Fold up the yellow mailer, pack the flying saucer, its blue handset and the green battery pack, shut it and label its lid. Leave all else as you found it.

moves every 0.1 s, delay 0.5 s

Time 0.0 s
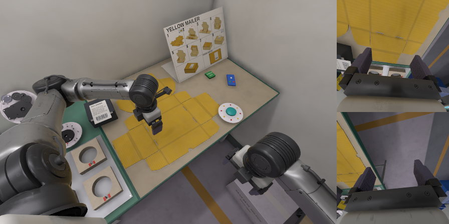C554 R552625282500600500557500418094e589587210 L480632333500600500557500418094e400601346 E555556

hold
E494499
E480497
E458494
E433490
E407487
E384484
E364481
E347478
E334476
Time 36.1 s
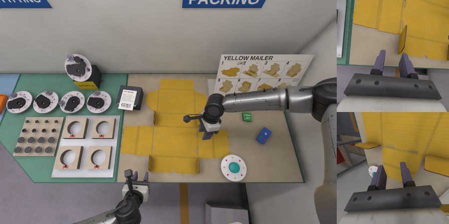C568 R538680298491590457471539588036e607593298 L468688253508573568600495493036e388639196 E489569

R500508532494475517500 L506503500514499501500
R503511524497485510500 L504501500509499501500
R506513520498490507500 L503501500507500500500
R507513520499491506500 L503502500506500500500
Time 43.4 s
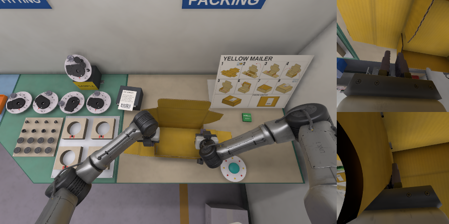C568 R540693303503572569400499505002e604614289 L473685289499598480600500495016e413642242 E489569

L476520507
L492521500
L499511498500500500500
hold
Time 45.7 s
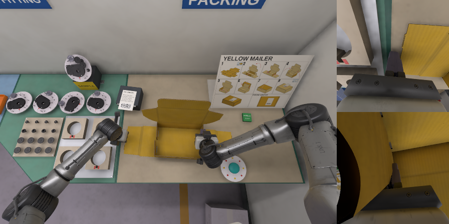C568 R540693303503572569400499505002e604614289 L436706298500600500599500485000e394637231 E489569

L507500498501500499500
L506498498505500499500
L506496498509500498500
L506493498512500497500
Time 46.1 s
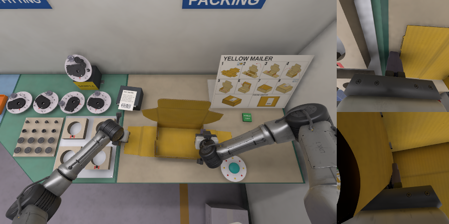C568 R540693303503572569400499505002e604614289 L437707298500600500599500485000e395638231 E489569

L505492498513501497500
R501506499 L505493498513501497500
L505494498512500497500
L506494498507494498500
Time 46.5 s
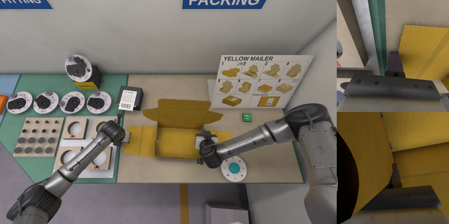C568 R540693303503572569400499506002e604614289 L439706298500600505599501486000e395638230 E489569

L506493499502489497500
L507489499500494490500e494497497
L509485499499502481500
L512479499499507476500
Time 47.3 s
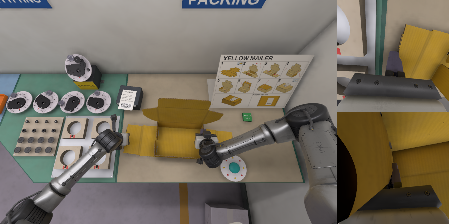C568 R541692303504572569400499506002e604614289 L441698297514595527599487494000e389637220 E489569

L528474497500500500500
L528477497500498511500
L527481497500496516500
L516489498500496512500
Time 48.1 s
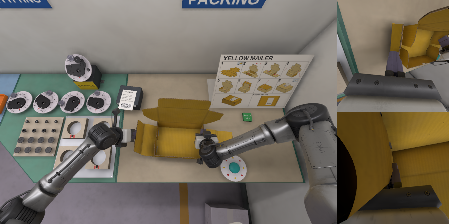C568 R540692303504572569400499506002e604614289 L459677297540588524591462486000e387635222 E489569

L515516496489501512540
L523513497486500514540
L524508497487499514540
L526505496489499514540
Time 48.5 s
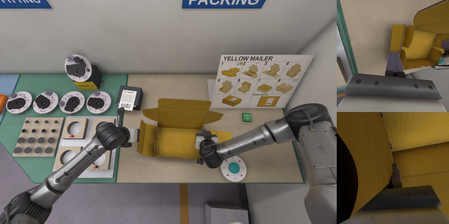C568 R540692303503572569400499506002e604614289 L462676296533591525594469489000e390636225 E489569

L527504496491499513540
L525504497495500510540
L522505498498500506540
L518508498500500503540
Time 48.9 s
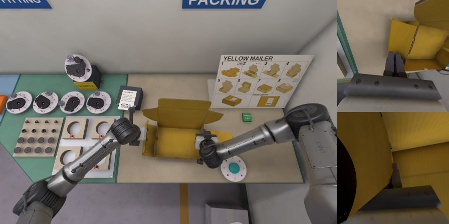C568 R540692303504572569400499506002e604614289 L469680296518598511598483492007e398639233 E489569

L515508498500500501532
L508506498
hold
L500501498
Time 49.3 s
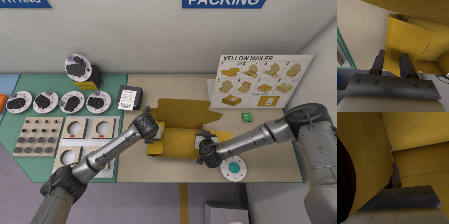C568 R540692303503572569400499506002e604614289 L480682295502600500600498493043e413641244 E489569

hold
L500502499500500500460
L499508499500500500460
L499514499500500500460
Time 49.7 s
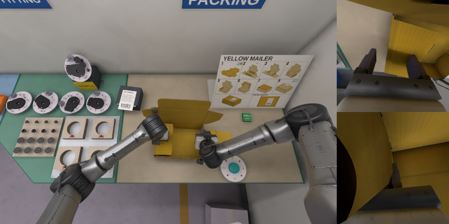C568 R540692303503572569400499506002e604614289 L485684294500600500600500494079e419642246 E489569

L499516499
L500516499
L501517498500500500466
L500517498e502501500
L498517499
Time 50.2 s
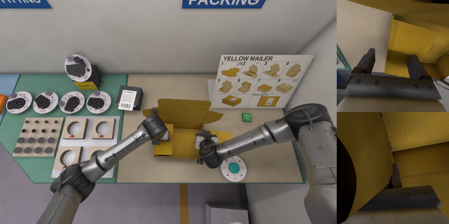C568 R540692303503572569400499506002e604614289 L485686294500600500600500494080e419643245 E489569

L498516499
L500516498
L499516498500500501497
L499511498
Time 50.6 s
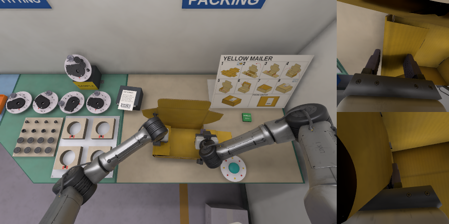C568 R540692303503572569400499506002e604614289 L486693294501600500600499494048e420644244 E489569

hold
hold
hold
L497501499500500500490
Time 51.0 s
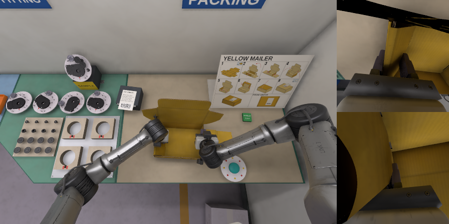C568 R540692303503572569400499506002e604614289 L486698294501600500600499494037e421644243 E489569

L495501499500500500490
L496500499500500500490
L495500499500500500490
L494499499500500501490
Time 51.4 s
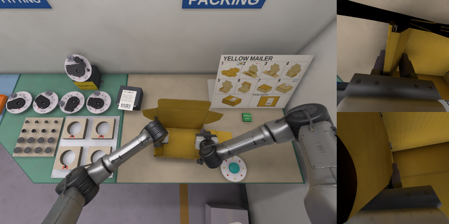C568 R540692303503572569400499506002e604614289 L485701294500600500600500494035e422645243 E489569

L494499499500500502490
L494499499500500502490
L494499499500500502490
L495499499500500502490
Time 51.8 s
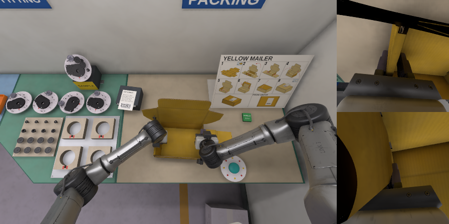C568 R540692303503572569400499506002e604614289 L484701294501600500600499494025e421644243 E489569

L496500500500500502490
L496500500500500501491
L497500500500500501492
L498500499500500502493
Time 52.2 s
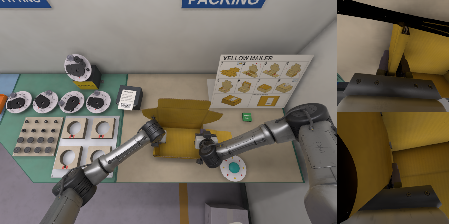C568 R540692303503572569400499505002e604614289 L483700294502600500600498494020e420644242 E489569

L498500499500500502493
L499500499500500501494
L500500499500500500495
L501500499500500500495
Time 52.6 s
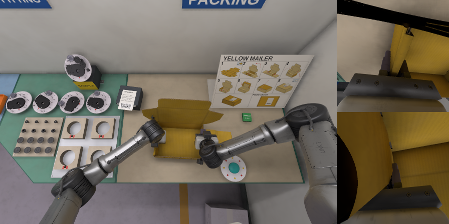C568 R540692303503572569400499505002e604614289 L483700294502600500600498494014e419644242 E489569

L501500499500500500495
hold
hold
L501502499500500500506
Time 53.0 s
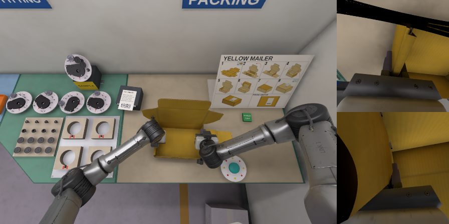C568 R540692303503572569400499505002e604614289 L482700294500600500600500494009e419644242 E489569

L501505499
L501508499
L501511499
L501514499
L500512498500500499506
L500510498
hold
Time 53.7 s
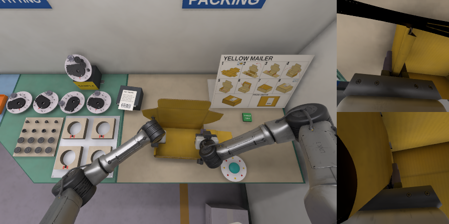C568 R540693303503572569400499505002e604614289 L482700294499600500600501494009e420644242 E489569

hold
hold
hold
R500500499500500500500
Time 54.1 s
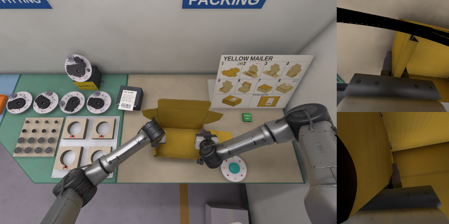C568 R540693303503572569400499505002e604614289 L482702295500600501600500494010e420645242 E489569

hold
R500501499
hold
hold
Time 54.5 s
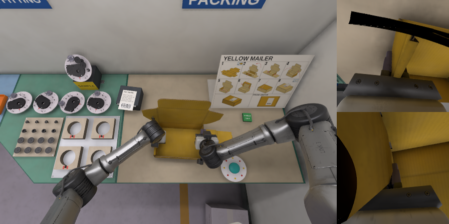C568 R540692303503572569400499505002e604614289 L482702295500600500600500494009e420645242 E489569

R500500499500500500500
hold
hold
hold
R500501499500500500514 L501509498500500500490
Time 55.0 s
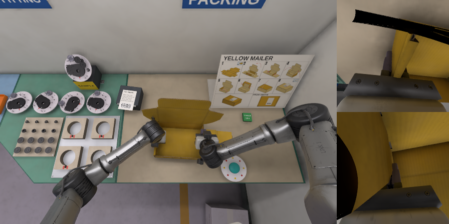C568 R540692303503572569400499505002e604614289 L482702295500600500600500494009e420645242 E489569

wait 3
R502500499
R502494492502500499500 L500506498
R501487480 L500501498
R501482475501503501500 L500500498
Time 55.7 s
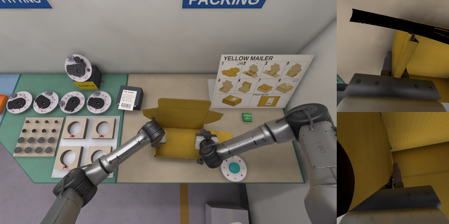C568 R540692302503572569400499505015e604614289 L482703295500600500600500494009e420645242 E489569

R504481478499508504500
R512486487497518511500 L500500500
R521493496494529519500
R526497501493535524500e530491481 L501500505
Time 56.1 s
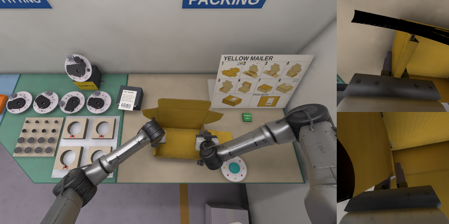C568 R540690300503571570400500505016e605614289 L482702295500600500600500494009e420644242 E489569

R527497503493537525500e531487481 L502500511
R526497503493537525500e531486480 L501500516
R526498503493537525500 L501500516
R525498502492537525500 L501500515
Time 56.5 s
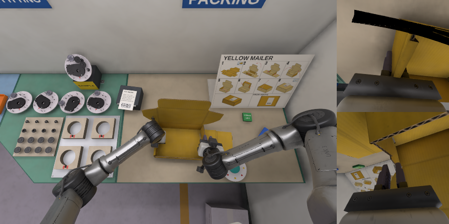C568 R544683292508574567404488525016e609615285 L482702294500600500600500494009e420645242 E489569

R525497502492537525500 L501500515
R524498503493538522500 L501500511
R523500503493540518500
R521502503493541514500
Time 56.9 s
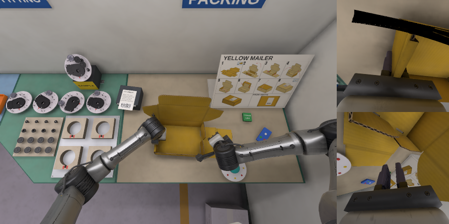C568 R555682293511585552441463572016e622610276 L482702299500600500600500494009e422644244 E489569

R521503504492543511500e507490495 L499500500
R520504505491543509500
R520504506491544509500
R519505504491544509500
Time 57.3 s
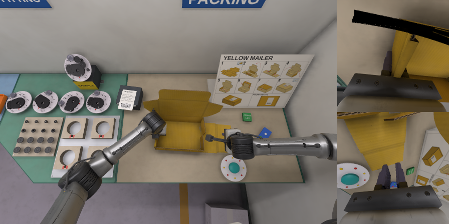C568 R566681294506593537504462593016e634602267 L483702304500600500600500494009e424642248 E489569

R519504504492543509500
R518504505492542508500
R518505505492540508500
R514512503494528506500
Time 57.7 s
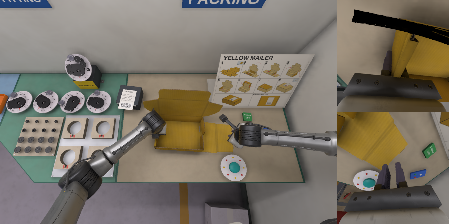C568 R575683296509597521565479573016e638598264 L483702304500600500600500494009e424642248 E489569

R510521501
R504519499
R501509499500500500500
hold
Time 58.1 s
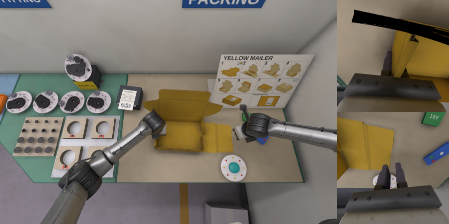C568 R583684298503600504598496520016e640595261 L483702304500600500600500494009e424642248 E489569

hold
hold
hold
hold
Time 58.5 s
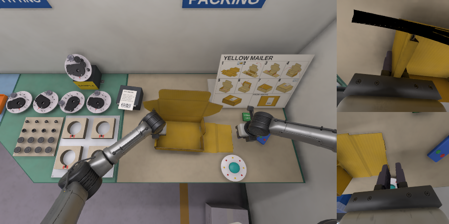C568 R586691298500600500600500502016e640597260 L483702304500600500600500494009e425642248 E489569

L500500501
hold
L500500501
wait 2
R499513500500499500484
R499526500e491514506
R499530499500499500500e490515506 L500500500
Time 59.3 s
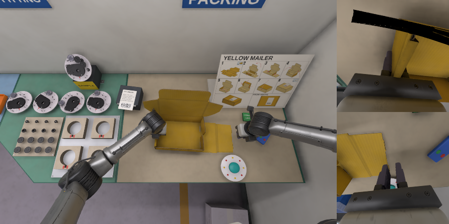C568 R586691298500600500600500502016e640597260 L483702305500600500600500494009e424642248 E489569

R500526500
R500520500
R499514499
R498508500
R497504500
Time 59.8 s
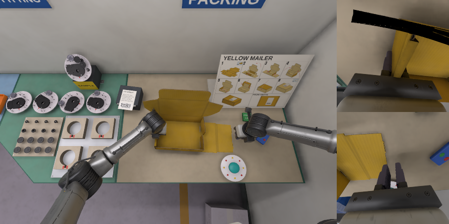C568 R586697298500600499600500503011e638600261 L483702305500600500600500494009e425642248 E489569

R496501501
R494500501
R493500501
R493500500501500500500
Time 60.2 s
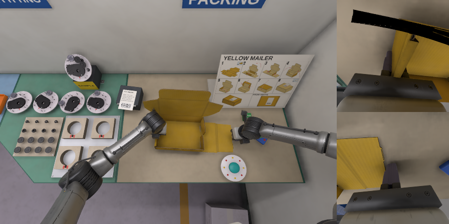C568 R586706298500600500600500504000e635605262 L483702305500600500600500494009e425642248 E489569

R494498500505500501500
R495495500509500501500
R496493500512499501500
R497492500514499501500
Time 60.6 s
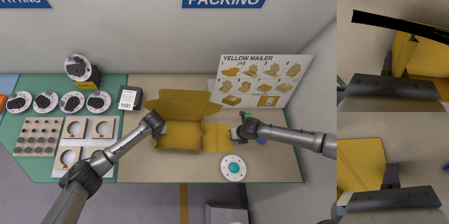C568 R584707298500600500600500504000e634607263 L483702305500600500600500494009e425642248 E489569

R496492500514499502500
R496493500512500502500
R495493500507506501500
R495493500503511503500
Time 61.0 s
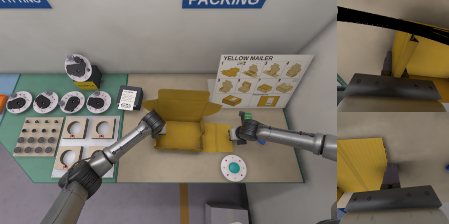C568 R583706299501600506600499503000e634607261 L482702305500600500600500494009e424642248 E489569

R493489501501506510500
R492484501501498518500
R489478501502494524500
R485474501502493525500
